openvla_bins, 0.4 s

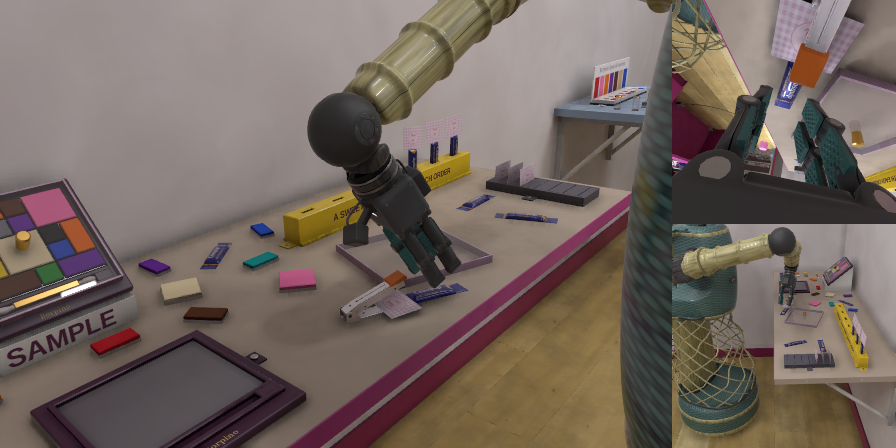R 129 49 788, 52 69 50, -43 -30 85, 38. Base. Camera 388, -5 -93 -35

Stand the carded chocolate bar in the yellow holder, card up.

129 132 130 126 126 132 87 128 128 128
